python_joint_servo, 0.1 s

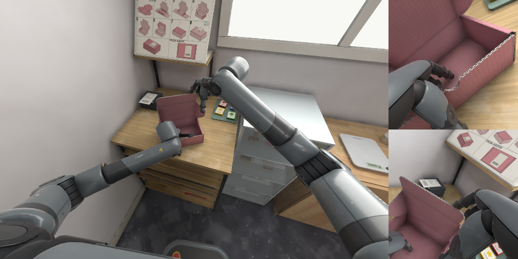R joints 56 25 -40 93 49 -69 35, 645 67 1004, -4 29 -96, 87 48 11, 71, tips 17 -13 122, 29 106 123, 6 44 75, -13 40 67. L joints 26 42 -49 104 18 -73 74, 573 152 768, -7 -11 -99, -96 -25 10, 73, tips 17 13 122, 29 -108 123, 6 -44 75, -13 -40 67. Torso joints 622. Base. Camera 128 10 1376, 68 9 -73, 13 -99 0
right.servo_j([0.975, 0.431, -0.695, 1.619, 0.852, -1.205, 0.612])
right.gripper.move(0.071)
right.move_thumb(0.017, -0.013, 0.122)
right.move_index(0.029, 0.106, 0.123)
right.move_middle(0.006, 0.044, 0.075)
right.move_ring(-0.013, 0.040, 0.067)
left.servo_j([0.446, 0.731, -0.852, 1.824, 0.318, -1.267, 1.288])
left.gripper.move(0.073)
left.move_thumb(0.017, 0.013, 0.122)
left.move_index(0.029, -0.108, 0.123)
left.move_middle(0.006, -0.044, 0.075)
left.move_ring(-0.013, -0.040, 0.067)
torso.move(0.622)
base.move(0.000, 0.000, 0.000)

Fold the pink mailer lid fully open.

right.servo_j([0.886, 0.474, -0.697, 1.747, 0.824, -1.223, 0.644])
right.move_thumb(0.017, -0.012, 0.122)
right.move_index(0.029, 0.105, 0.123)
left.servo_j([0.449, 0.725, -0.856, 1.807, 0.351, -1.275, 1.275])
left.gripper.move(0.057)
left.move_thumb(0.017, 0.014, 0.121)
left.move_index(0.027, -0.095, 0.127)
left.move_middle(0.006, -0.044, 0.074)
